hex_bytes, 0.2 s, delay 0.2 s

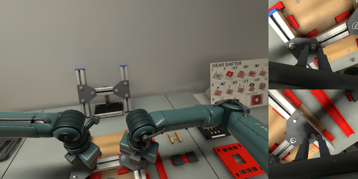R 14 449 182, 0 100 0, 94 0 -35, 24. L -159 450 181, 0 100 0, 85 0 -52, 24. Base. Camera 1382, 0 59 81, 100 0 0

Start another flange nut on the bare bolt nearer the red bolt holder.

7FD8017F5800800800C738028017F9800800800C93800800800
